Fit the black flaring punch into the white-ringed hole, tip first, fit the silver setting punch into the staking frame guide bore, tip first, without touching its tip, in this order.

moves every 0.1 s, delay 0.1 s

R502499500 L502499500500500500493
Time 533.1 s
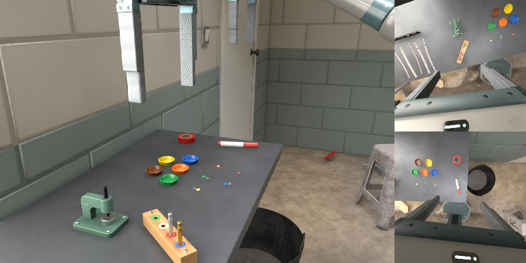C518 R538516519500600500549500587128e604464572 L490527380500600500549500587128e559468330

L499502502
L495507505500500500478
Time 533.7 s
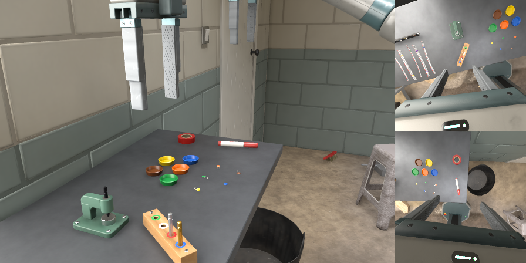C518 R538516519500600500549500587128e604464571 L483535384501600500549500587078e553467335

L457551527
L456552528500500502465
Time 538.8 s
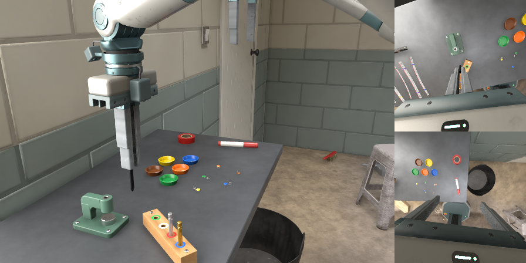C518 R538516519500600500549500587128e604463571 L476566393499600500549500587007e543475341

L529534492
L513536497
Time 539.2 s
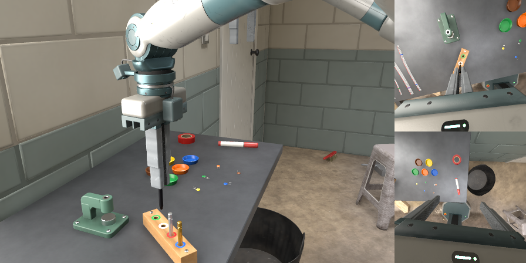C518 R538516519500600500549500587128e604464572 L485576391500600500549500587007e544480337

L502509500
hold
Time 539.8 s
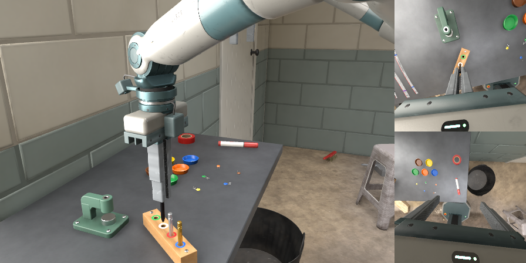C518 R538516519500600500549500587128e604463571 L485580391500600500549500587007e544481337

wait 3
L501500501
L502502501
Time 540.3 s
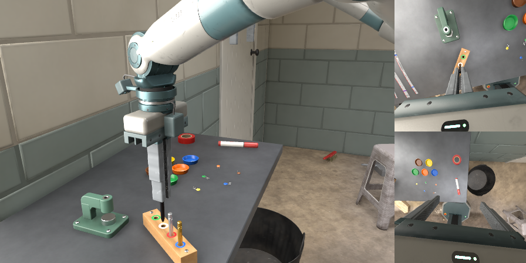C518 R538516519500600500549500587128e604463571 L485580391500600500549500587007e544481337

L502504501
L502505501
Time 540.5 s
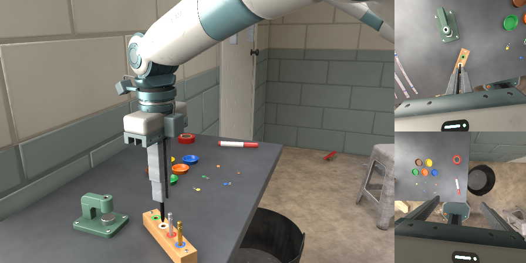C518 R538516519500600500549500587128e604463571 L485580391500600500549500587007e544481337

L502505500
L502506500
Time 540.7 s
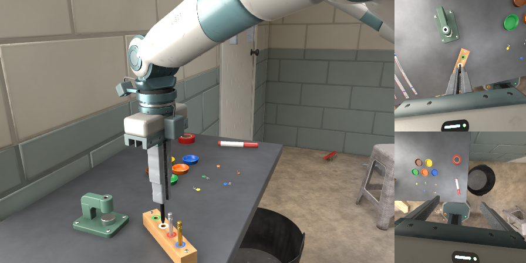C518 R538516519500600500549500587128e604463571 L485581391500600500549500587007e543481337

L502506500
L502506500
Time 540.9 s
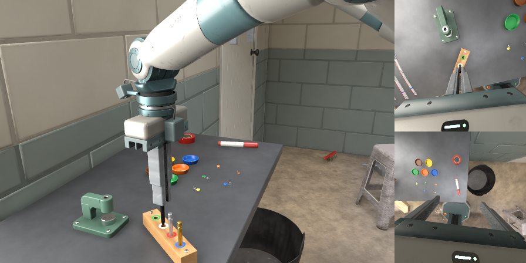C518 R538516519500600500549500587128e604463571 L485583391500600500549500587007e543481337

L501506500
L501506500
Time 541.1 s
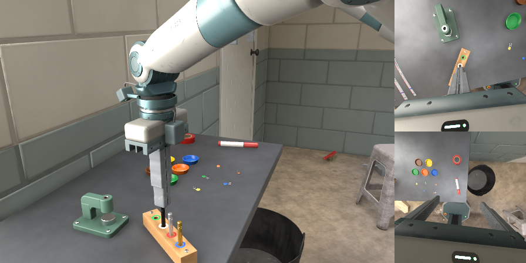C518 R538516519500600500549500587128e604463571 L485584391500600500549500587000e543482338

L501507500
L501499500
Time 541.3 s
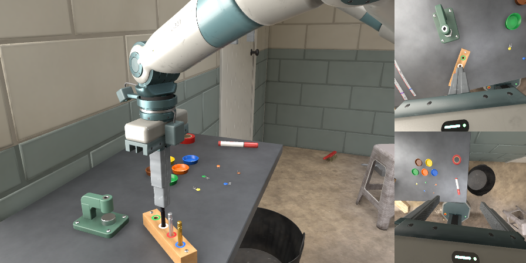C518 R538516519500600500549500587128e604463571 L485584391499600500549500587000e543482338

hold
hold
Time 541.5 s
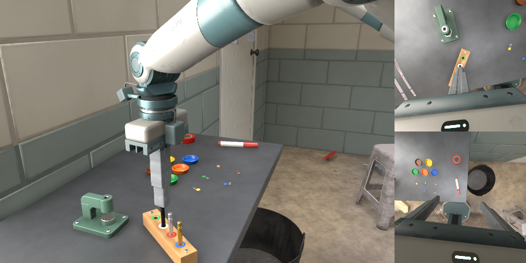C518 R538516519500600500549500587128e604464571 L485584391500600500549500587000e543482338

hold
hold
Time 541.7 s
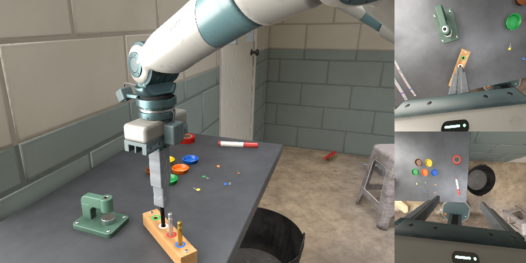C518 R538517519500600500549500587128e604464571 L485584391500600500549500587000e543481338

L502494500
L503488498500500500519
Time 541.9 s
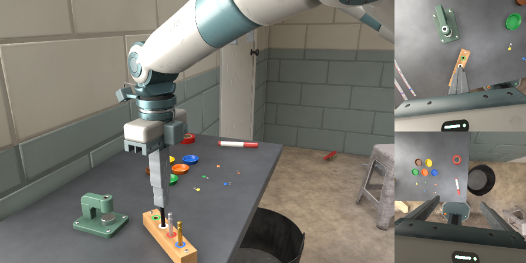C518 R538516519500600500549500587128e604464571 L485583391500600500549500587000e543481338

L508486489
L513488481
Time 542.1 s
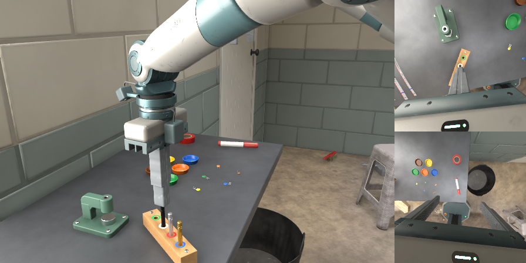C518 R538516519500600500549500587128e604463571 L485582391500600500549500587012e544481336

L516494478
L514498481
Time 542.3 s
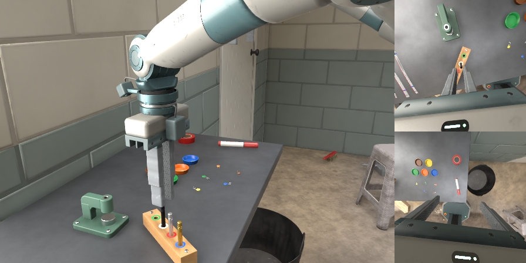C518 R538516519500600500549500587128e604463571 L487580387500600500549500587019e548484332

L509501488
L505502494499500500500
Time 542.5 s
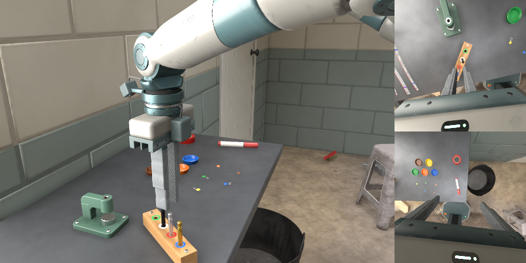C518 R538516519500600500549500587128e604463571 L489580384500600501549499587019e550486329

hold
hold
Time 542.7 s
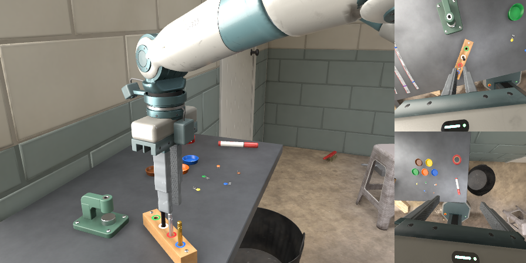C518 R538516519500600500549500587128e604464572 L490581383500600500549500587019e550486329

hold
hold
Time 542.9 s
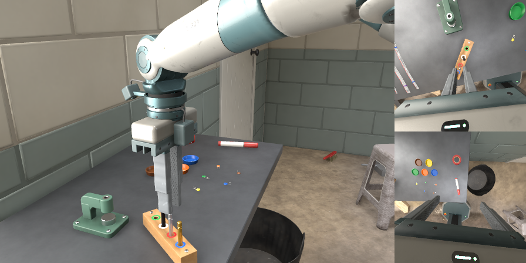C518 R538516519500600500549500587128e604464572 L490581383500600500549500587019e550486329

hold
hold
hold
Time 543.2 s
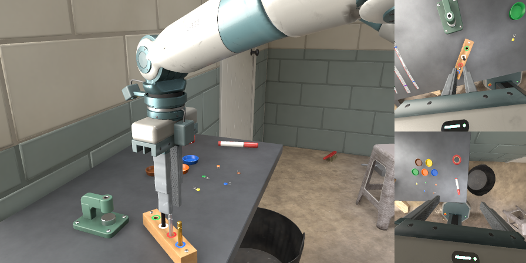C518 R538516519500600500549500587128e604464571 L490581383500600500549500587019e550486329

L502498500
hold
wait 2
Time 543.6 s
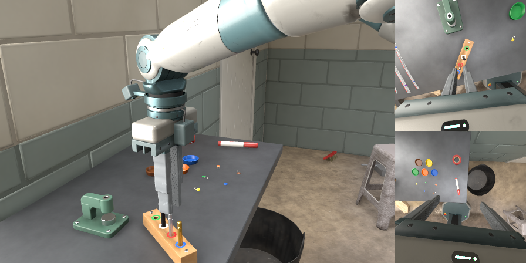C518 R538516519500600500549500587128e604464571 L490581383500600500549500587019e550486329

L502504500502500499500
L501509499503500499500
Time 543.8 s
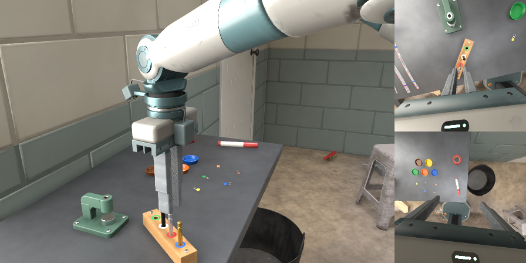C518 R538516519500600500549500587128e604464571 L490581383500600500549500587019e550486329

L501516499503500499500
L501517500
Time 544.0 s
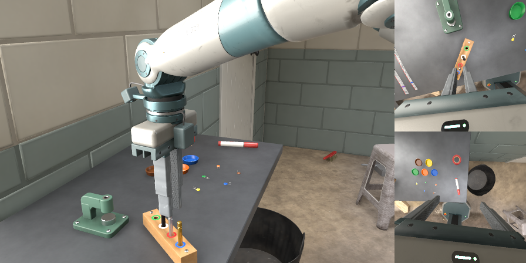C518 R538516519500600500549500587128e604464571 L490583383501600502549498587019e550488328

L502514501
L502509501
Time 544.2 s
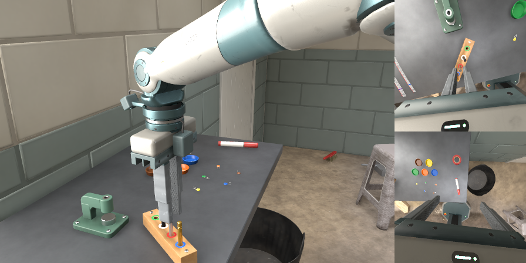C518 R538516519500600500549500587128e604464571 L490586383501600503549497587019e549489328

hold
hold
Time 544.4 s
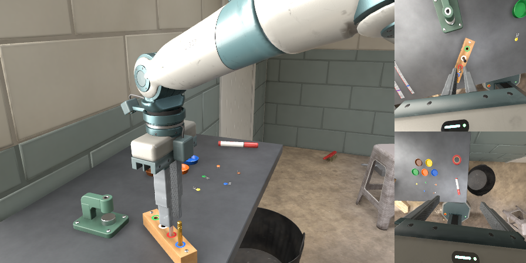C518 R538516519500600500549500587128e604464572 L490587383501600503549497587019e549489329

hold
L502499500500500500481
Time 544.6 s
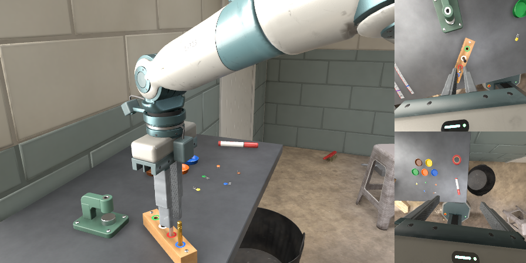C518 R538516519500600500549500587128e604464572 L490588383501600503549497587019e549489329

hold
hold
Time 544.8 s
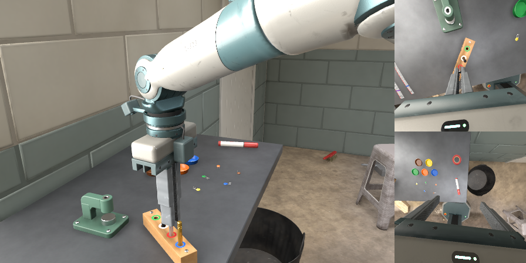C518 R538516519500600500549500587128e604464572 L490588383501600503549497587007e549489329

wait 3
L501495500
L501490500
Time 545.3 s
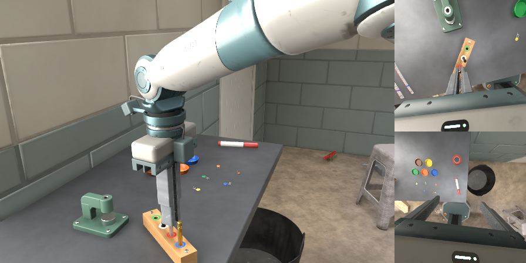C518 R538516519500600500549500587128e604464572 L490588383501600503549497587007e549489329

L501481499
L502472499
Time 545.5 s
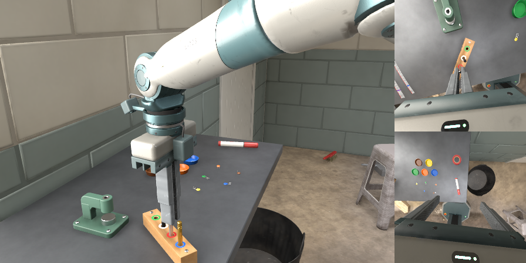C518 R538516519500600500549500587128e604464572 L490586383501600503549497587007e550489328

L501461499
L500454500
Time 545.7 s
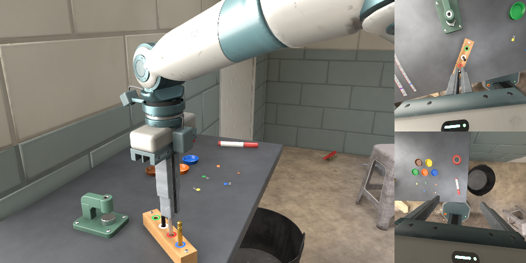C518 R538516519500600500549500587128e604464572 L490580383501600503549497587007e551488327

L491452504
L480457510
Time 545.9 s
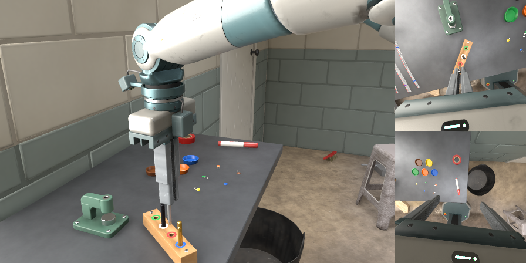C518 R538516519500600500549500587128e604464572 L489573383501600503549497587007e552485327

L463469519499500500500
L450483527498500500500
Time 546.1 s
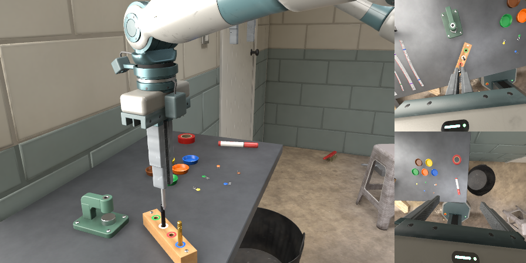C518 R538516519500600500549500587128e604464572 L484567385501600503549497587007e549479332

L441492533498500501500
L439498535
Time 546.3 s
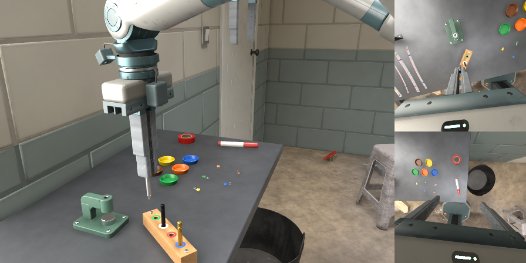C518 R538516519500600500549500587128e604464571 L475565390502600501549498587007e542474343

L444501533499500503500
L453504528
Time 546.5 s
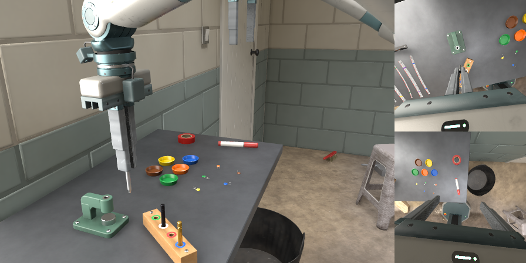C518 R538516519500600500549500587128e604463571 L465565395502600500549499587007e535473353

L467508519
L481510511
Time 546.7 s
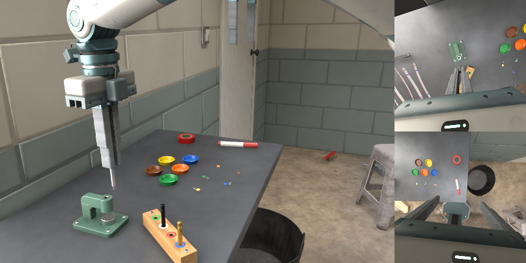C518 R538516519500600500549500587128e604463571 L458566399501600500549500587007e530474360

L491509504
L497506501500500501500
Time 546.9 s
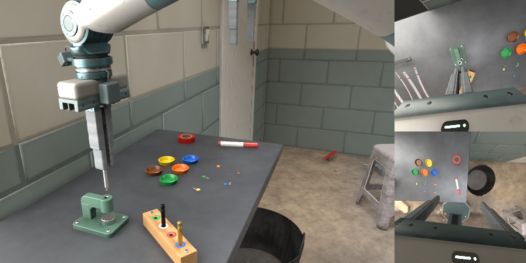C518 R538516519500600500549500587128e604463571 L456568400500600500549500587007e529475362

L500502500
hold
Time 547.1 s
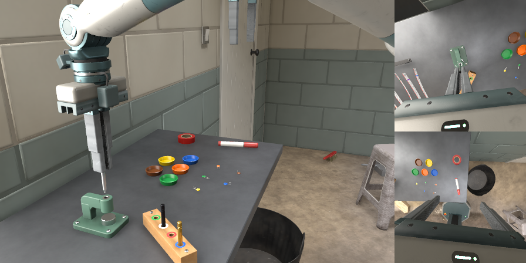C518 R538516519500600500549500587128e604463571 L455569400500600500549500587007e528476363

hold
hold
L502500500
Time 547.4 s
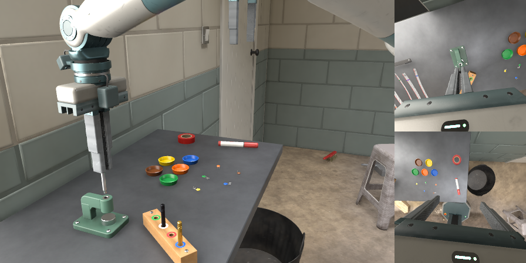C518 R538516519500600500549500587128e604463572 L455569400500600500549500587007e528476363

L503502500
L503504500
